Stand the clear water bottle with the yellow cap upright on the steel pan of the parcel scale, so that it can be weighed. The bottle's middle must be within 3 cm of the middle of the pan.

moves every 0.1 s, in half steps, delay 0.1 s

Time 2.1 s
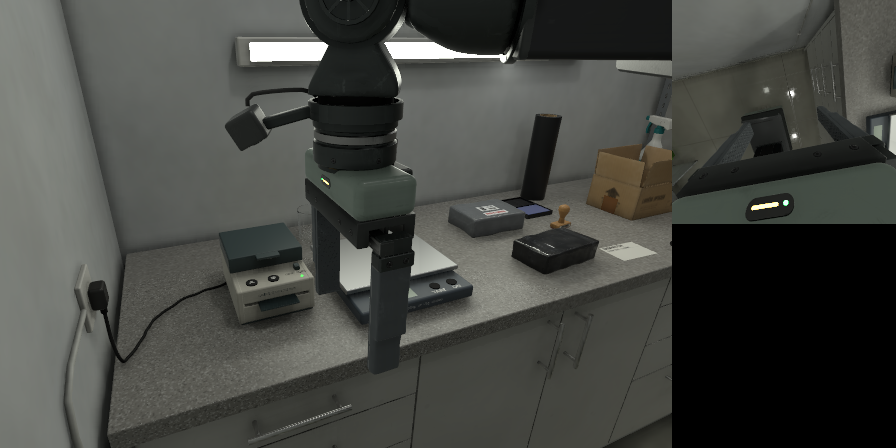C524 R508559325500600500461500592110e532492321

hold
R501500511500502503500
R503500530500504506500
R505498552502508510500
R506498572504510514500
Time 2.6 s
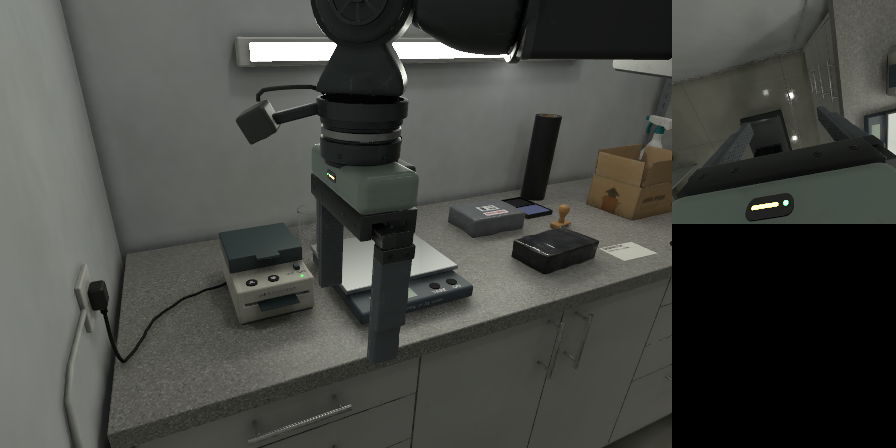C524 R509559332496600501464498593110e535492326

R509496587504512517500
R510494599504516520500
R511492603504516520500
R511490606504516520500
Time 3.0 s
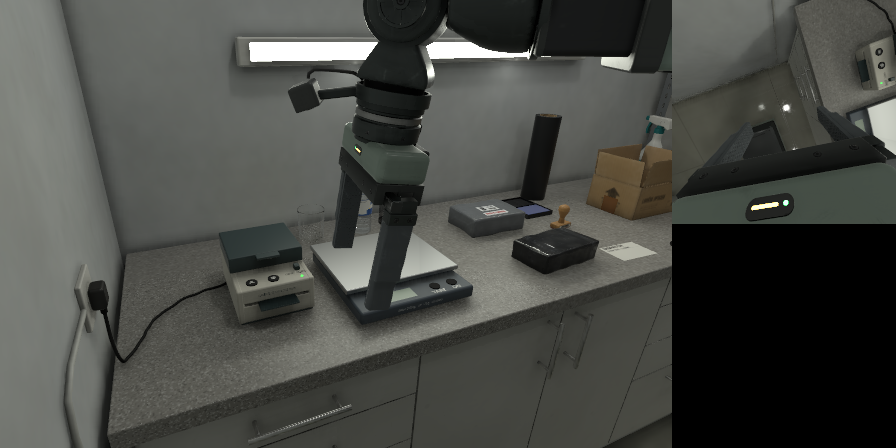C524 R511558353482598504475492596110e546492341

R510488604506516521500
R510486604507516519500
R510486604507516519500
R509484606506516521500
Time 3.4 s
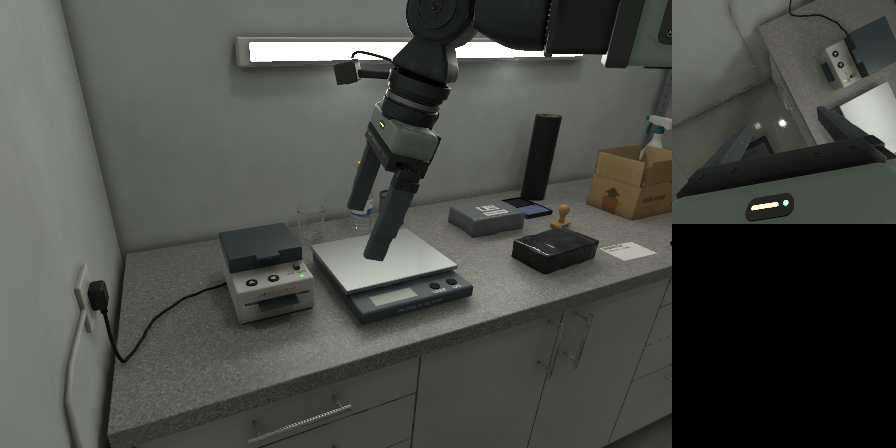C524 R513555376468594510489486598110e556492357

R510482604506516521500
R510480604504516520500
R510478604505516518500
R511476606507518519500
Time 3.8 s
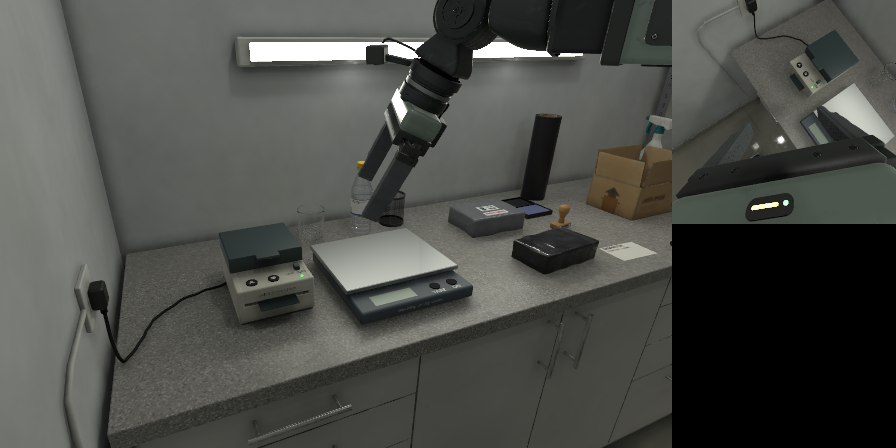C524 R516551399456588517503482598110e564492372

R511474606506518521500
R511474603506516521500
R510472604506516521500
R511472603506516521500
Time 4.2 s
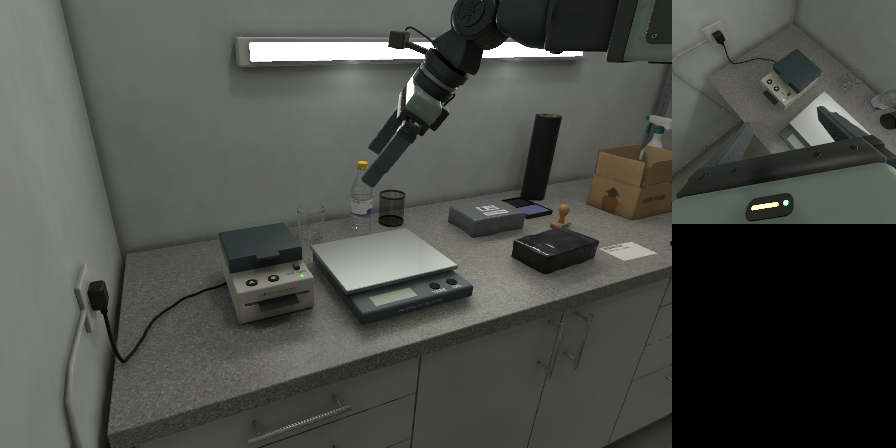C524 R519545423446580526518481596110e572492387

R511470603506516521500
R511468603504516520500
R511466603505516518500
R511466603507516519500
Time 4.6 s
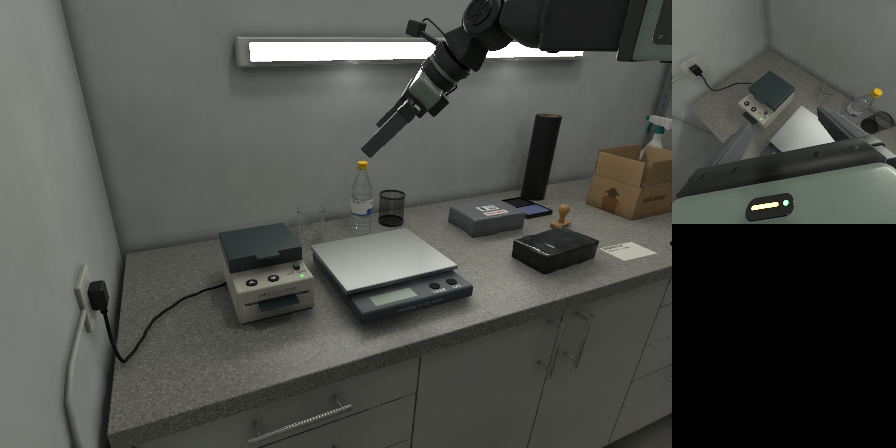C524 R521539446439570536532481593110e577492402

R513466601506516521500
R513466601504516520500
R513464601504516520500
R513464601506516521500
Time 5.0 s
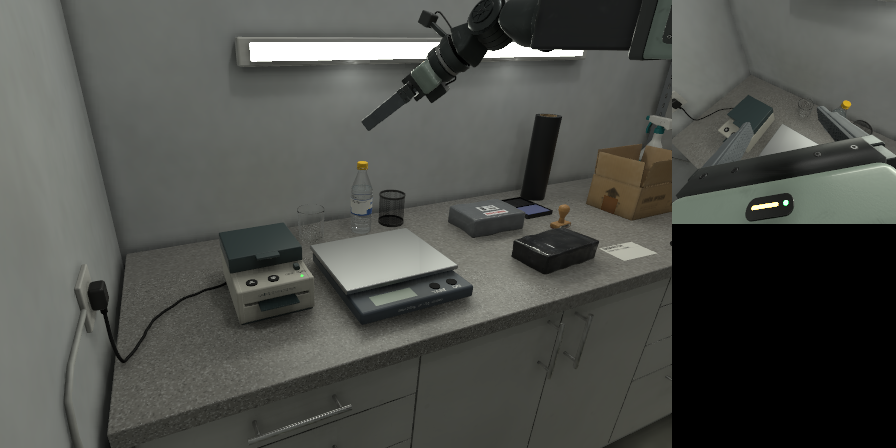C524 R524532468434560545546485588110e582492417

R514462603506516521500
R514462600506516521500
R514462600507516519500
R514462600505516518500
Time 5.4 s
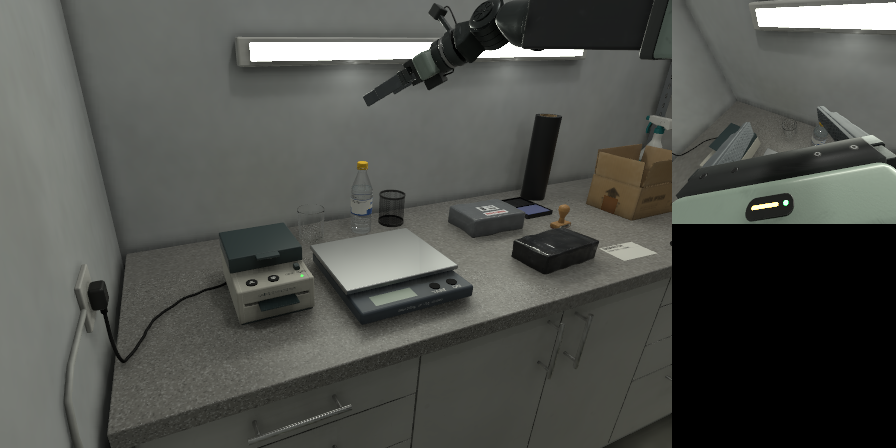C524 R528524491432548555558489581110e585492432

R514462600504516520500
R514462600504516520500
R513464591505514518500
R511468579505512515500
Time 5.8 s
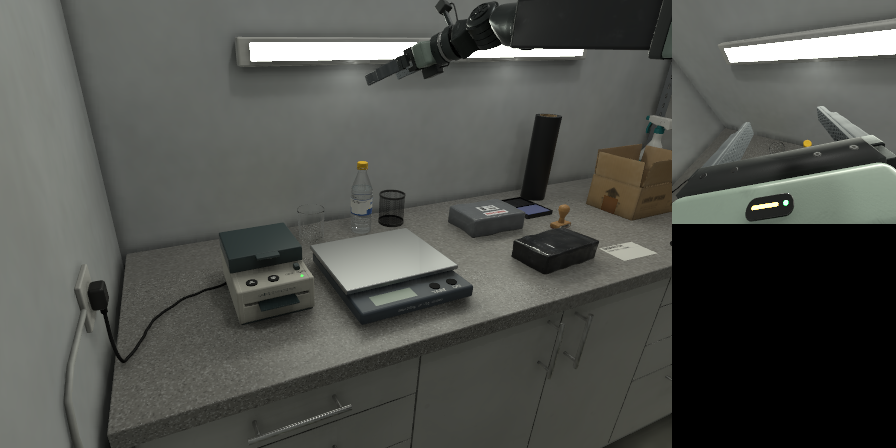C524 R531516515433536565568497573110e586492448

R510474562504510514500
R506480545502508510500
R503486527503506505500
hold
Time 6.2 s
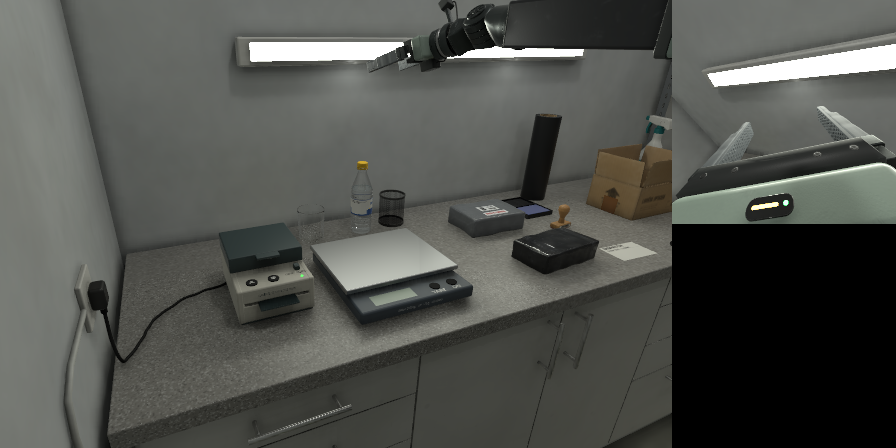C524 R533512524434531569572500569110e587492455

hold
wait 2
R500502500
R500508500e502508501
R500516500e502518501
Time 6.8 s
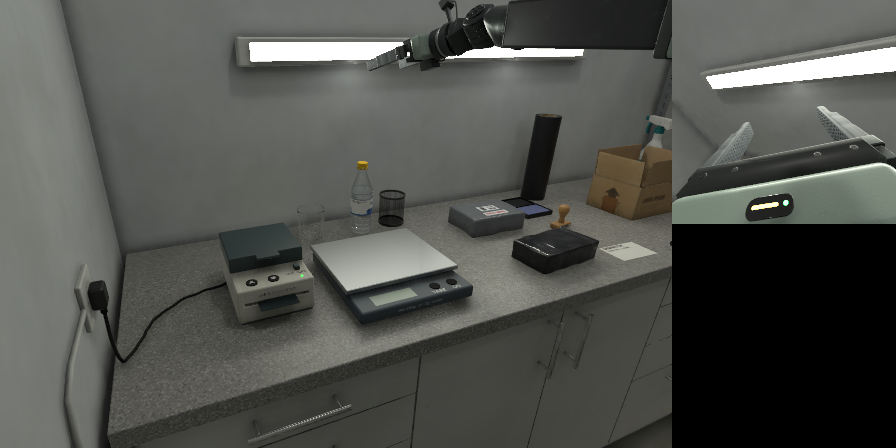C524 R533512524434530569572500569110e587492455

R500526500e502526501
R500532500e502534501
R500540500e499538502
R500546500e499542502
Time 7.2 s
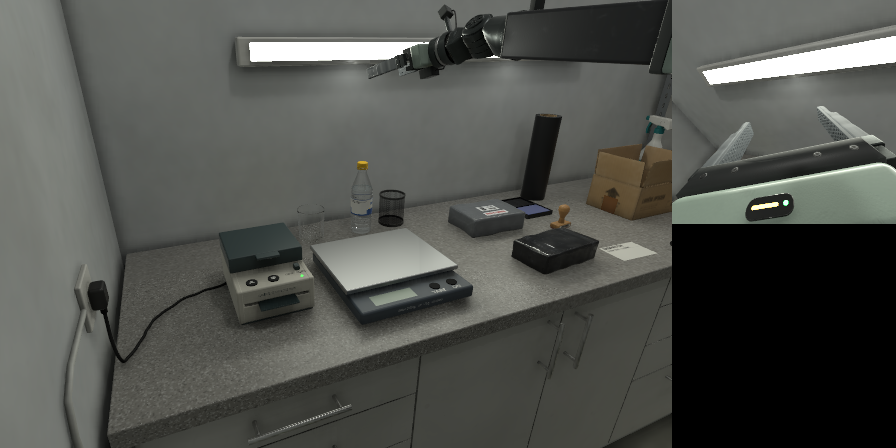C524 R533519524434530569572500569110e587500455

R497552500e497544503
R497556500e497542503
R500552500e500542503
R501548498e502542501
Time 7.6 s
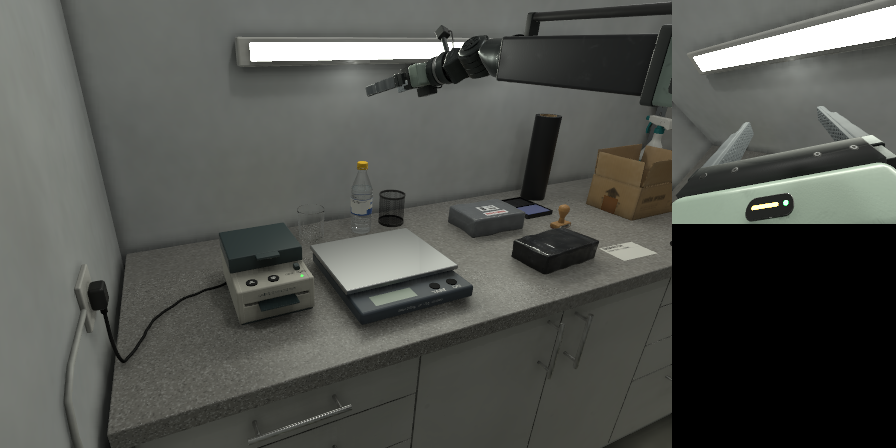C524 R533530524435532569572500569110e586510455

R500548500e502542501
R500548500e500542503
R500548500e502542501
R500548500e502542501
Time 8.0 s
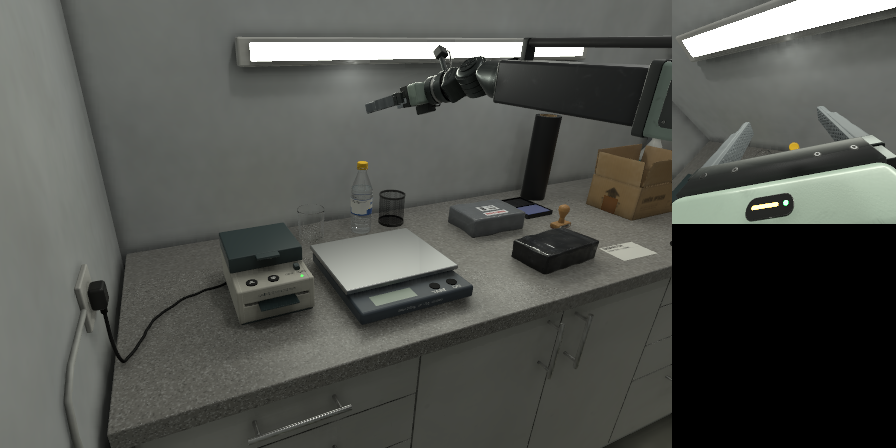C524 R533540524435532569572500569110e586520455

R500546500e500542500
R500546500e500542500
R500548500e500542500
R500548500e499542502
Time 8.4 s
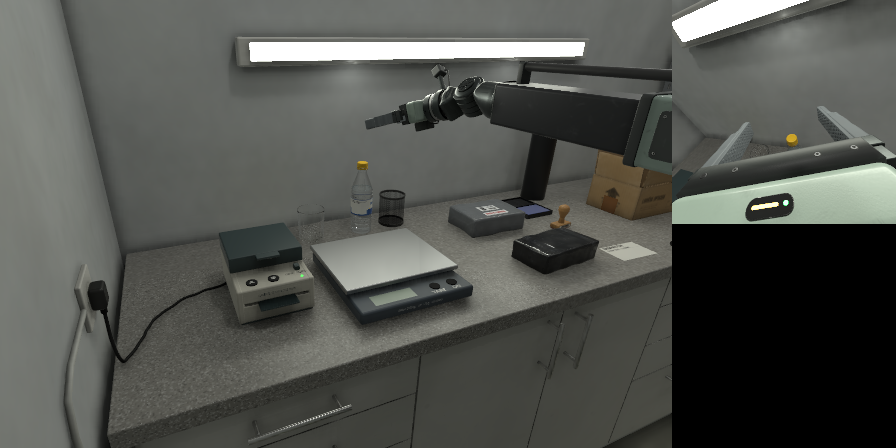C524 R533550524435532569572500569110e586530455

R498548499e500542500
R498548499e500542500
R500548500e502542501
R500546500e502542501
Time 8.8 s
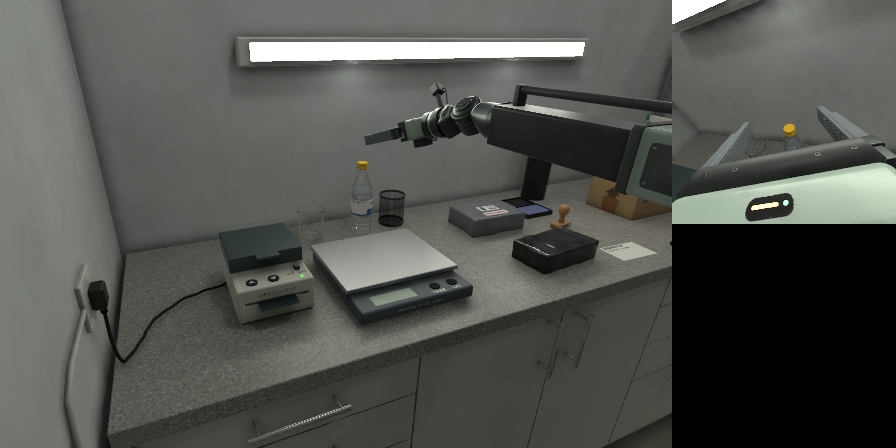C524 R533560524435532569572500569110e586540455

R500546500e502542501
R500548500e502542501
R500548500e502542501
R500546500e502542501
